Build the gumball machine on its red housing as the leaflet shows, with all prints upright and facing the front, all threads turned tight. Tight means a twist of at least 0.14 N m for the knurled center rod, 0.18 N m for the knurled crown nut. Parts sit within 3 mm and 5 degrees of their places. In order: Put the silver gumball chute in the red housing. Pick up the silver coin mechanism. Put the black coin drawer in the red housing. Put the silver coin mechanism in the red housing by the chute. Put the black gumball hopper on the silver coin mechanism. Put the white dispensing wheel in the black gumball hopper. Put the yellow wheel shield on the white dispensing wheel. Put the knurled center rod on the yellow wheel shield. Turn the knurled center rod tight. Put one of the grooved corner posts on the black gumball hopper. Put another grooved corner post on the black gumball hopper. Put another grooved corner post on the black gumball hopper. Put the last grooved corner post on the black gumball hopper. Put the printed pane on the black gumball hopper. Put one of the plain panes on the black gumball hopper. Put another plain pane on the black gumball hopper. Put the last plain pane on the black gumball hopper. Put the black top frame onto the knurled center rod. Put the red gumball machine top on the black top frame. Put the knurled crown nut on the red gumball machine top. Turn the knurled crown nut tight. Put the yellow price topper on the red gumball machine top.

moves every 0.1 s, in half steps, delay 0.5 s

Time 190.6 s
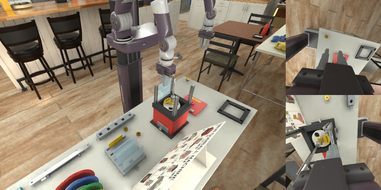C539 R524621422501600500433500575002e502502447 L607612521500600500572500430030e576493534

R493444498
R472432487
R441438473501500502500
R409466457503500501500
R389496447503500503500
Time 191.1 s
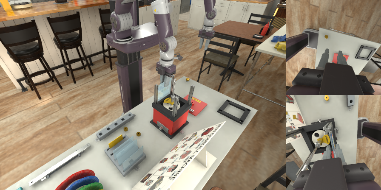C539 R524621422500600500433500575017e502502448 L607612521500600500572500430030e576493534

R378516443503500503500
R381526444
R400552454503498501500
R425578466
R457588482
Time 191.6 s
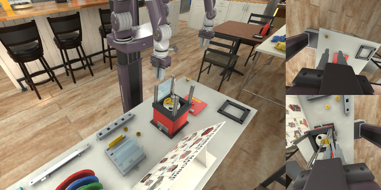C539 R513607417500600500433500575017e491493450 L607612521500600500572500430030e576493534

R483584496
R496570501497500503500
R499554503497500503500
R499530503497500503500
hold
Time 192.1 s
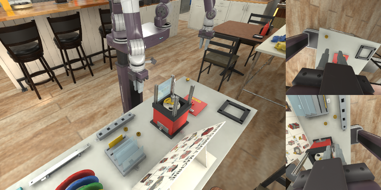C539 R486621403500600504433497574017e478504433 L606612521500600500572500430030e576493534

hold
hold
hold
B506494500
B516484500
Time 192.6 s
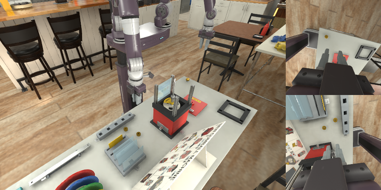C539 R485634403498600503433496574017e480513428 L607612521500600500572500430030e576493534

B526474499
B534466499
B540460498
B542458498
B540460499
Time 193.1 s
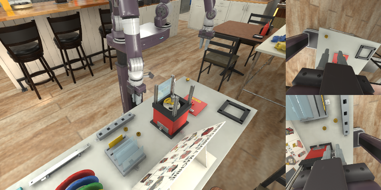C539 R485634402498600502433497574017e480513427 L606612520500600500572500430030e576493533

B534466499
B526474499
B515485499
hold
hold
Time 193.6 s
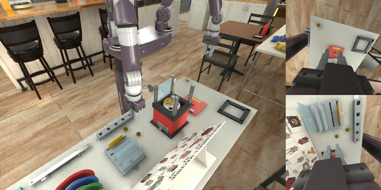C539 R483635371498600503433496574017e478513397 L605612487500600501571501430030e575493502

hold
hold
hold
hold
hold
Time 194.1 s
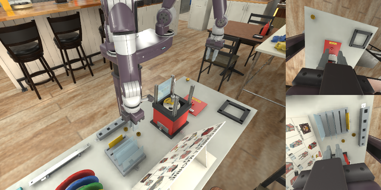C539 R482635362498600503434497575017e478513387 L605611478500600500571500430030e575493492

hold
hold
hold
R485512495501500497500
R469526486
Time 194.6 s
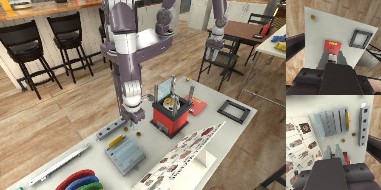C539 R482635361498600503434496575017e478513386 L605612477500600500571500430030e575493491

R453540477501500497500
R443550474
R449552478
R463548486499500503500
R478540493498500505500
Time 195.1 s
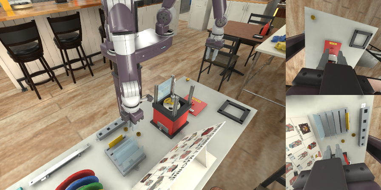C539 R481636361499600503434497575017e477514386 L605612478500600500571500430030e575493491

R489534500498500505500
R496520501
hold
hold
hold
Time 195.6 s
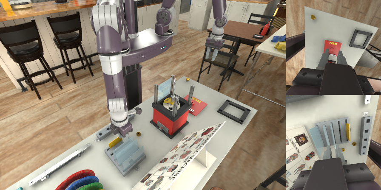C539 R469650355498600504433496575017e468528378 L605611478500600500571500430030e575493491

hold
hold
hold
hold
hold
R501498502
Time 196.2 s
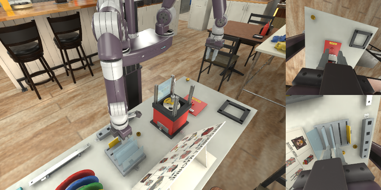C539 R468653355497600503434496575017e469530377 L605612478500600500571500430030e575493491

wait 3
R499514503
R499530503
R499536503
R499532503500500500500
R500528504
R500526504
R500516504
R499504503
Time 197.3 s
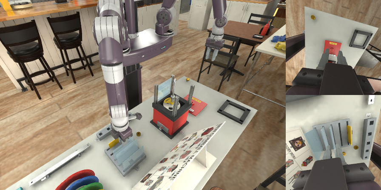C539 R468658355497600503434495575017e469535376 L605612478500600500571500430030e575493491

hold
R498498501500500500483
hold
R501498502
hold
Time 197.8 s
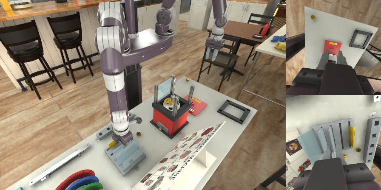C539 R468664356497600504434495575017e469540375 L605612478500600500571500430030e575493491

hold
hold
R500470500499500498500
R502440499
R502412499499500496500
R503400501500500494500
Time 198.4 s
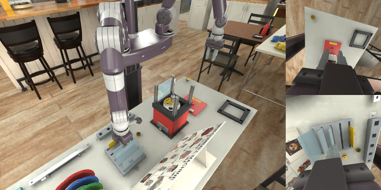C539 R468664356497600504434495575002e469540375 L605612478500600500571500430030e575493491

R501394502
R500394500
R500394500
R500392500
R501392504
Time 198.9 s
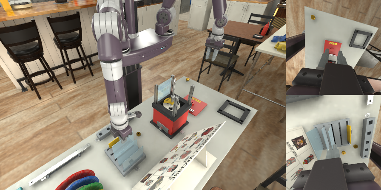C539 R469648355499600503433497575002e468525379 L605612478500600500571500430030e575493491

R504394505
R518396513
R536404523
R565418536
R589432550501500502500
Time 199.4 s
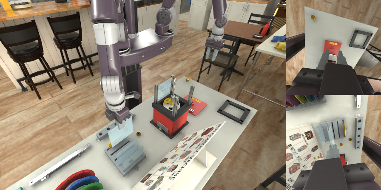C539 R469623355500600503433498575002e467508387 L605612478500600500571500430030e575493491

R603444558
R606452561
R608456562499500498500
R608456562
R608456562
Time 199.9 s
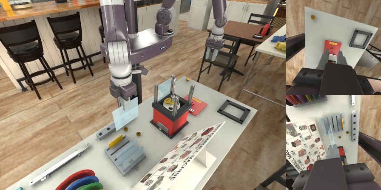C539 R482598362499600503434497575002e473489406 L605612478500600500571500430030e575493491

R608458562501500497500
R610458561499500496500
R610456561
R608456562
R601464559501500497500
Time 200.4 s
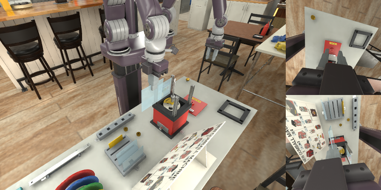C539 R507588375498600501434498575002e480484417 L605612478500600500571500430030e575493491

R581488547
R560514535
R533532520
R514538508
R501526502499500498500
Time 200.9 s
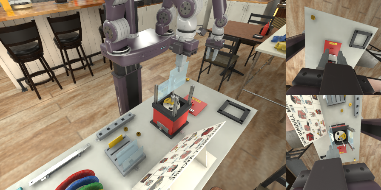C539 R538576392499600500434499575002e491482427 L605612478500600500571500430030e575493491

hold
R496500501
hold
hold
hold
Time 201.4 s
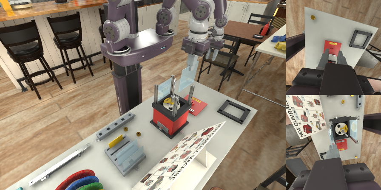C539 R547583397499600501433499575002e498486426 L605612478500600500571500430030e575493491

hold
hold
hold
R496498500
hold
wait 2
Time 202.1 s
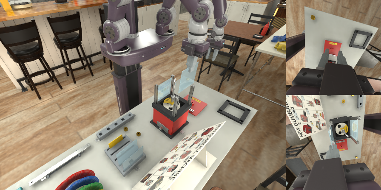C539 R547583397500600500433500575002e498486426 L605612478500600500571500430030e575493491

R496508501
R494520502
R494524502
R496520501
R496518501
R496514501
R496510501501500497500
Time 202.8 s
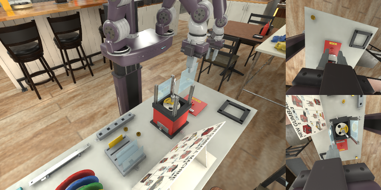C539 R546585397500600500433500575002e499487426 L605612478500600500571500430030e575493491

R496510501
hold
hold
R496496501
R496484501
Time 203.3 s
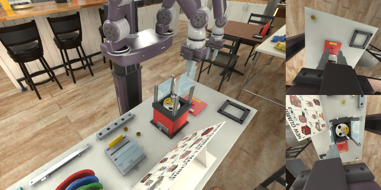C539 R546589397499600499434500575002e500488425 L605612478500600500571500430030e575493491

R498482501
hold
hold
R496498501
hold
hold
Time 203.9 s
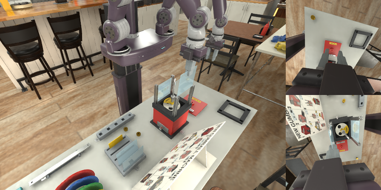C539 R546587397500600500434500575002e499487426 L605612478500600500571500430030e575493491

hold
R498506501
R499512503
R498516501
R498514501
R498508501
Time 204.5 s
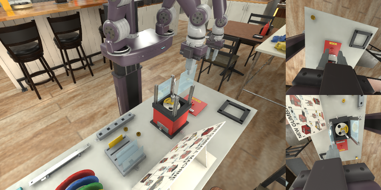C539 R546586397500600500434500575002e499487426 L605612478500600500571500430030e575493491

hold
hold
R496520501
R498544501
R497558499
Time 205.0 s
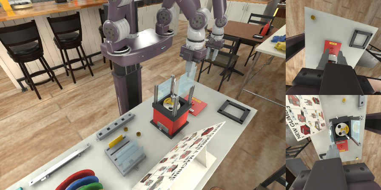C539 R546590397500600500434500575002e500488425 L605612478500600500571500430030e575493491

R497558499
R496560501
R498558501
R496558501
R498556501
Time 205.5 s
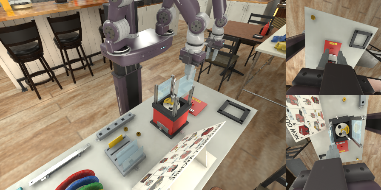C539 R546595397500600500434500575002e502491424 L605612478500600500571500430030e575493491

R496550501
R498538501
R498526501
R496520501
R496510501
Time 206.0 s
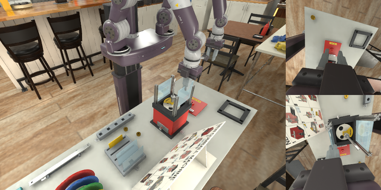C539 R546611397500600500434500575002e509499419 L605612478500600500571500430030e575493491

hold
hold
hold
hold
R497500499500500500515
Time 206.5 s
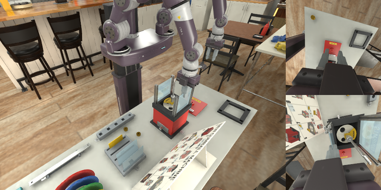C539 R547621397501600500434500575002e513505417 L605612478500600500571500430030e575493491

hold
hold
R496498501
R496494501
R496472501
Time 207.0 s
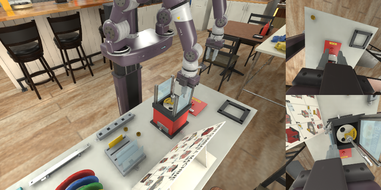C539 R547621397501600500434500575002e513505417 L605612478500600500571500430030e575493491

R496448501
R492422496
R481416490499500503500
R453438472498500501500
R421474455
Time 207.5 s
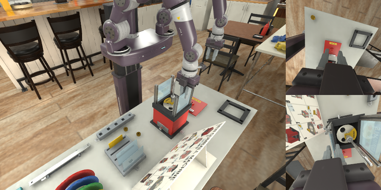C539 R546619397501600500434500575017e512504417 L605612478500600500571500430030e575493491

R403506440500500500500
R395528436
R395536436498500501500
R393538437496500500500
R393536437
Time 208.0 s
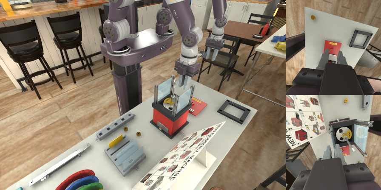C539 R540604393501600499434501575017e504494420 L605612478500600500571500430030e575493491

R392536438496500501500
R393536435
R393538435496500501500
R393540437495500504500
R396542438
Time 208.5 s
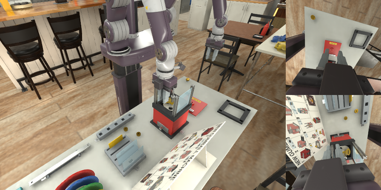C539 R514611377502600499433503575017e492495410 L605612478500600500571500430030e575493491

R404552442
R415568448
R443592466
R470606483
R490590495
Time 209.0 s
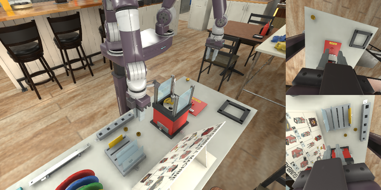C539 R487621360502600497433504574017e479501396 L605612478500600500571500430030e575493491

R498560501497502499500
R501544502496500495500
R501540502498500494500
R501526502499500496500
R501510502
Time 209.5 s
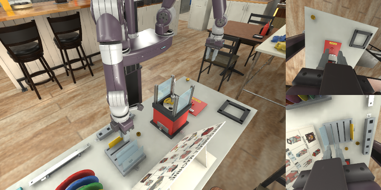C539 R472643351501600497433503574017e469519381 L605612478500600500571500430030e575493491

R500500500
hold
hold
hold
hold
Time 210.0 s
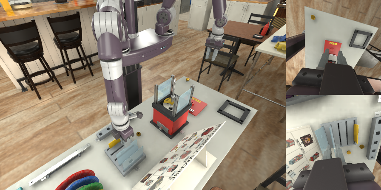C539 R472653351504600496434506575017e468530378 L605612478500600500571500430030e575493491

hold
hold
R501498504
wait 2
R501498502
hold
R501502502
R500514500
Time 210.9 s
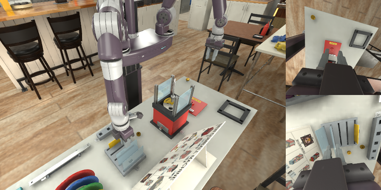C539 R472653351504600496434506575017e469530378 L605612478500600500571500430030e575493491

R500528500
R500534500
R500532500
R501530502
R501526502
R501516502
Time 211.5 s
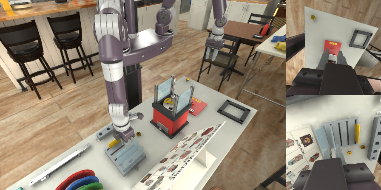C539 R473656350504600496434506575017e469533377 L605612478500600500571500430030e575493491

hold
hold
R499496503500500500483
hold
R498498501
